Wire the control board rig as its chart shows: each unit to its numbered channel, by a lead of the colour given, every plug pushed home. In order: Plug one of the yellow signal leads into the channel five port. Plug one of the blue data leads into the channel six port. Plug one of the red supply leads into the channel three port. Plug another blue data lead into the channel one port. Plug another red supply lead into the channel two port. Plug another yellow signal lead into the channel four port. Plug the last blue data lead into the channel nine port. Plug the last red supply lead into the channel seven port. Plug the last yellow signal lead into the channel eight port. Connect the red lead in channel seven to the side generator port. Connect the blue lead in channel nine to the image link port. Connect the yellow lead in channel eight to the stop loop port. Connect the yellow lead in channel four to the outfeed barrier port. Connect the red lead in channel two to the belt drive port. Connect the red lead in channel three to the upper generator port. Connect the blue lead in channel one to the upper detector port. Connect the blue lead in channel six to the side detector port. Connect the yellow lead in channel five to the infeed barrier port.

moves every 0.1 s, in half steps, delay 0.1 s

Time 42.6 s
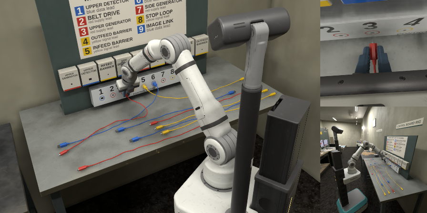C533 R439720621476586544588500547013e505621534

R497498509
R495498509
R495500509
R495500509
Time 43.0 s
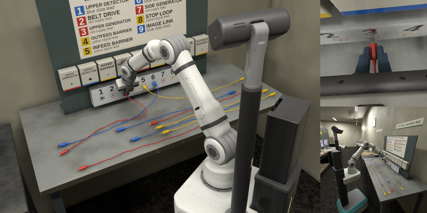C533 R438719623476586545588500547013e505622535

R495500509
R496498511
R496498513
R493498515
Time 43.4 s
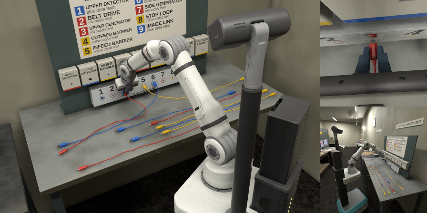C533 R438719624477587544588500547013e504623537

R492498516
R492498518
R492500518
hold
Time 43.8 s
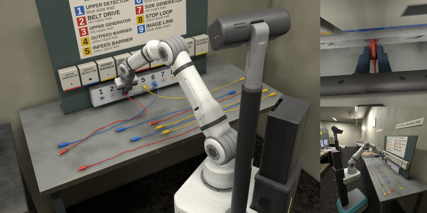C533 R437719625477587543588500547013e503624538

hold
R498498506
R502498501
R503498499
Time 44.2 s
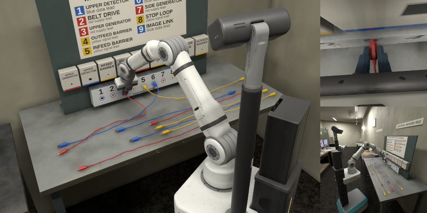C533 R437719625477587544588500547013e503624538

hold
hold
R503498499500500500511
hold
hold
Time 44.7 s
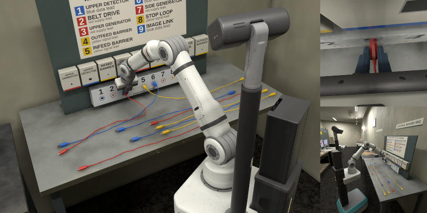C533 R437719625476586544588500547016e504624537

hold
R502492494
R508476484
R515460467
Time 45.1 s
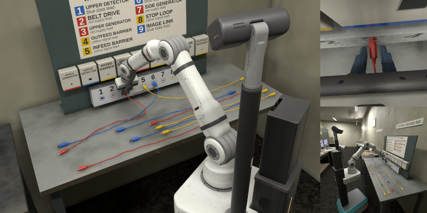C533 R438718624476586544588500547024e504623537

R525454451
R530460442500496500500
R528472442500484500500
R522484446498474499500
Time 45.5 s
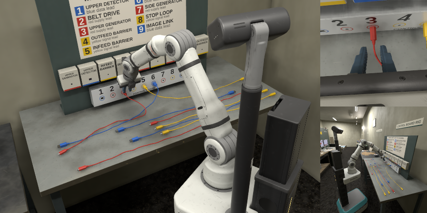C533 R443710614475586544587500549024e510615528

R515490454498466499500
R512494458500462500500
R510498459500462500500
R508500458500462500500
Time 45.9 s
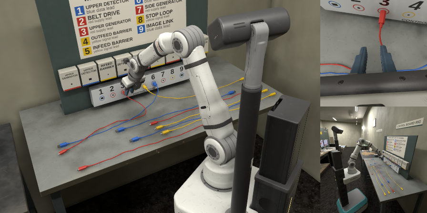C533 R446708605465586537573500569024e516610522

R506502458500462500500
R504502457500460500500
R503504454500460500500
R502506456500460500500
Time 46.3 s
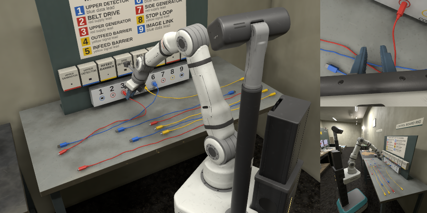C533 R447709596457586526551500586024e520608519

R504508457498462499500
R504508457498462499500
R502510456500460500500
R500510456500460500500
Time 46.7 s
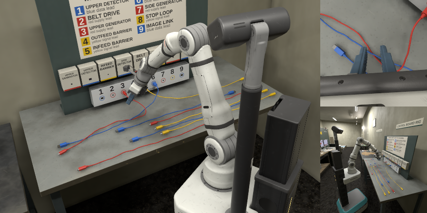C533 R448710587452587513526500596024e522607518

R497512457500462500500
R497514457500462500500
R497516457500462500500
R497518459500462500500
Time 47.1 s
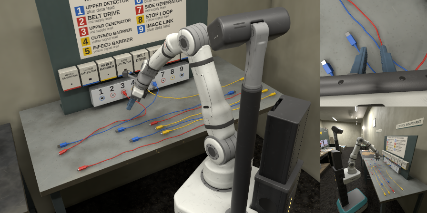C533 R448713578450587500499500600024e522607518

R494520460500462500500
R492518466498464499500
R492516472498470499500
R493518477500476500500
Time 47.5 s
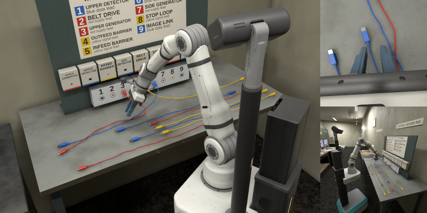C533 R446717570452587486473500596024e520608520

R493520477500482500500
R493514483500490500500
R494506492
R499502497
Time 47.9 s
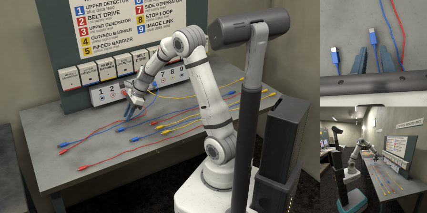C533 R445720566454587481462500593024e517610522

hold
hold
R492512497500496500500
R485526495500492500500
R477540492500488500500
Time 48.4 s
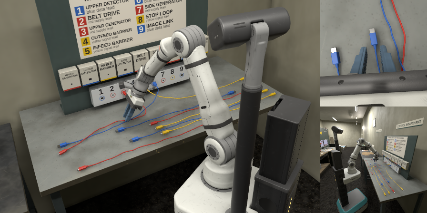C533 R444721566454587481462500592024e516610523

R475544492500488500500
R476542490500490500500
R480536491499494502500
R486526491
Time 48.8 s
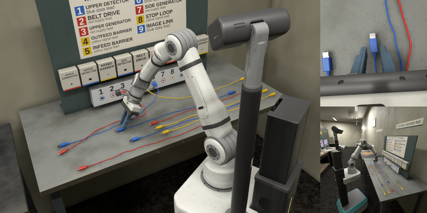C533 R440730564456587477454500589024e510615527

R491518495500498500500
R495510496
hold
R500500500
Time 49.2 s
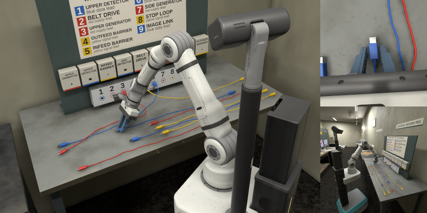C533 R437734563456587476453501588024e507617529

R500500500500500500476
hold
hold
hold
hold
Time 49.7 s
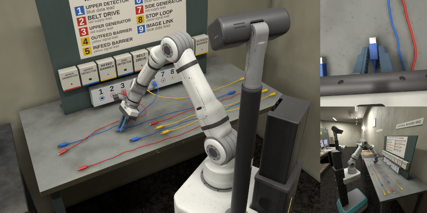C533 R437734563456587476453500588016e507617529

hold
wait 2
R496480505
R492462510500502500500
R492458512500512500500
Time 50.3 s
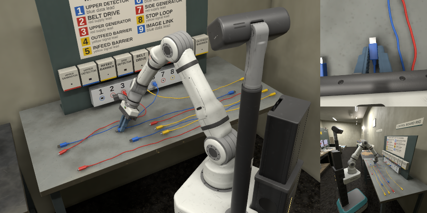C533 R437733563456587476453501588015e508617529

R492466512500524500500
R489468515500534500500
R488466517500536500500
R487466519502538501500
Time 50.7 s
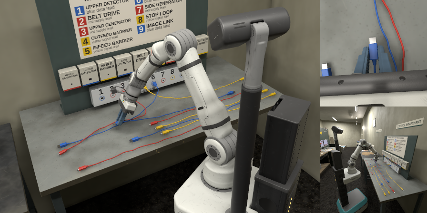C533 R435725566453587483467501594015e510613525

R487468521502538501500
R486470523500538500500
R485472527500538500500
R482474528500538500500
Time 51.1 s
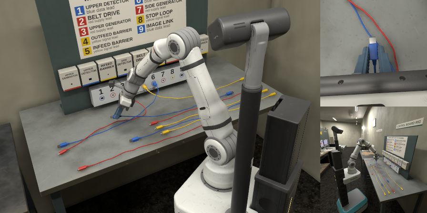C533 R432719570450587497493500600015e513611520

R482476528500538500500
R480482529500538500500
R478486533502540501500
R480490534500540500500
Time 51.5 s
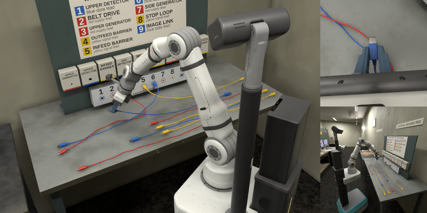C533 R428714576451587510520500598015e513610518

R480494534500538500500
R480496535500538500500
R480498535502540501500
R482500534500540500500
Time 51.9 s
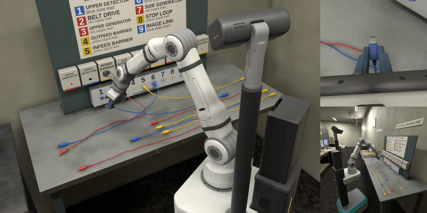C533 R424712583456587523546500589015e509611519

R482504534499540502500
R484506537500540500500
R486510535502538501500
R487510534502538501500
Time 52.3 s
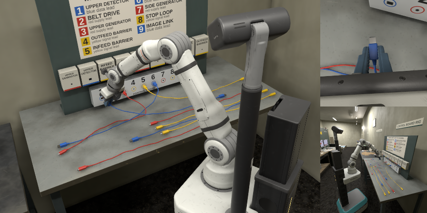C533 R420713591464586535569500572015e504615520

R487512534500538500500
R487514534500534500500
R485518533500526500500
R485518531500514500500
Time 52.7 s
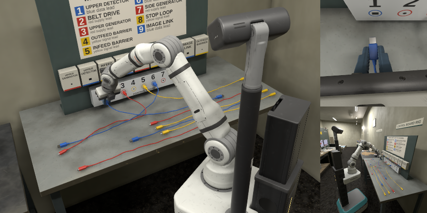C533 R417716598474586543585500552015e497620524

R486518529
R491512520
hold
hold
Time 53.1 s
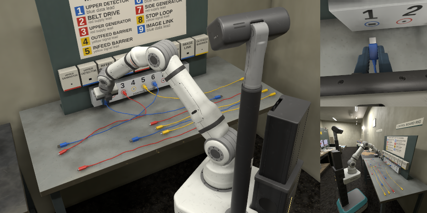C533 R414719603477587544588500547015e493624527

hold
hold
hold
R499498504
R497500508
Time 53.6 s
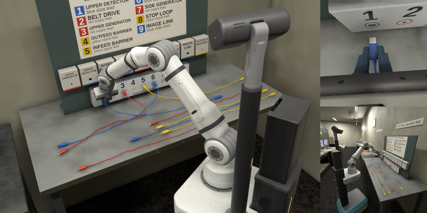C533 R414719603477586545588500547015e493624528

R497500509
R497500509
R495498509
R494500511
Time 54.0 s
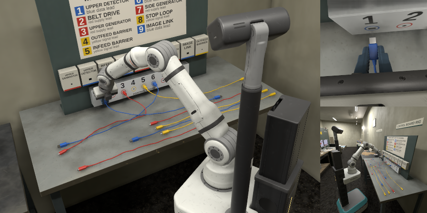C533 R414719605477586545588500547015e492625529

R494500511
R497500509
R497498509
R497498509
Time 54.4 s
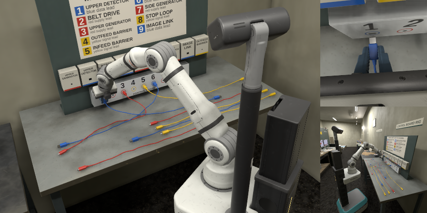C533 R413719607477586544588500547015e492627530

R495500509
R495500509
R495500509
R494498511
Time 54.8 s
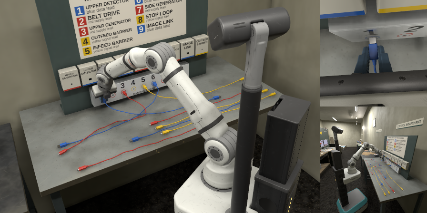C533 R412720609477586544588500547015e491628531

R494498513
R494498513
R494498513
R492498516
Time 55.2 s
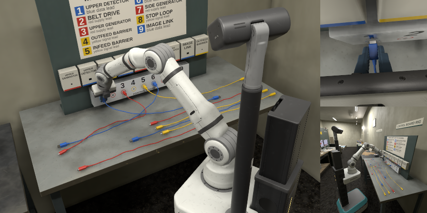C533 R411719610477587544588500547015e490629532

R491498516
R492498516
hold
hold
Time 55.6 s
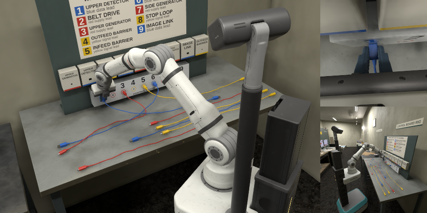C533 R410719611478587543588500547015e490631533

R496498505503500503500
R501498498
hold
hold
